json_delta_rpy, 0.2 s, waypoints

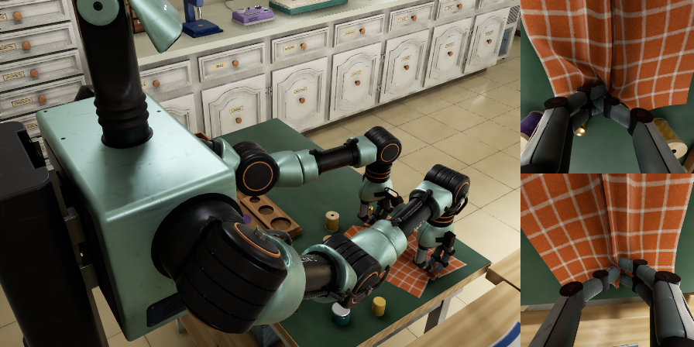R 633 -117 16, 1 0 -100, 100 -5 1, 0, tips 0 7 141, 12 22 145, -12 22 145. L 643 74 14, 0 0 -100, -100 6 0, 0, tips 0 -10 139, 12 -9 143, -12 -8 143. Base. Camera -110 -588 827, 44 70 -56, 84 -55 -2

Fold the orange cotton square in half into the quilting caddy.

{"right": {"position": {"x": 4.8, "y": -1.8, "z": -4.1}, "rotation": {"roll": 0.0, "pitch": 0.2, "yaw": -0.1}, "thumb": {"thumb_x": 0.0, "thumb_y": 13.4, "thumb_z": -8.9}, "index": {"index_x": 0.0, "index_y": -16.0, "index_z": -5.1}, "middle": {"middle_x": 0.0, "middle_y": -13.5, "middle_z": -4.2}}, "left": {"position": {"x": 4.2, "y": 0.1, "z": -3.2}, "rotation": {"roll": 0.1, "pitch": 0.1, "yaw": 0.0}, "thumb": {"thumb_x": 0.0, "thumb_y": -9.4, "thumb_z": -6.8}, "index": {"index_x": 0.0, "index_y": 6.5, "index_z": -3.1}, "middle": {"middle_x": 0.0, "middle_y": 10.3, "middle_z": -4.5}}, "base": {"forward": 0.1, "left": 0.0, "turn_left": 0.0}}
